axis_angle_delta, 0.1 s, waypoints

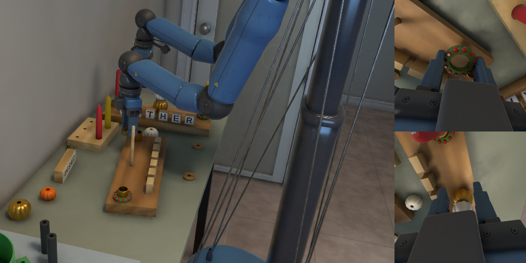R 513 -292 152, 0 0 -100, 0 -100 0, 41. L 458 20 97, -2 0 -100, 58 -82 -1, 48. Base. Camera 61 1308 803, 12 -88 -46, -98 -19 11

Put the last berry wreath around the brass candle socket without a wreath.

right position: 0.0 0.0 0.0; rotation: -0.16 -0.93 0.34 0.4
left position: -1.0 -3.4 0.4; rotation: -0.11 -0.71 0.70 1.7; gripper: 4.4
base: 0.0 0.0 0.0
